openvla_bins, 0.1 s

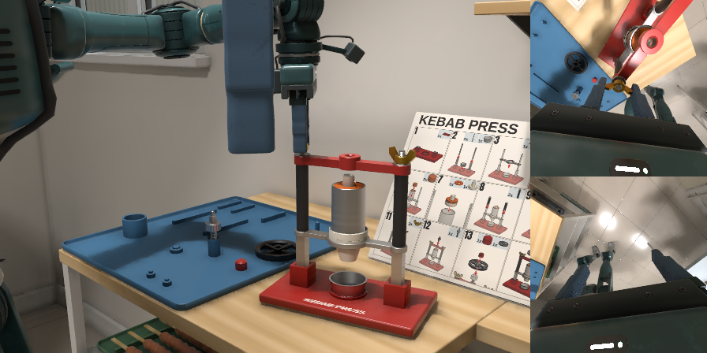R -8 -37 327, 2 97 24, 3 24 -97, 110. L 57 -55 926, 4 97 24, -13 24 -96, 43. Base. Camera 425, -2 -97 -24

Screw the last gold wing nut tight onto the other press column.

128 128 128 128 128 128 255 128 128 128 129 170 139 77 128 128 128
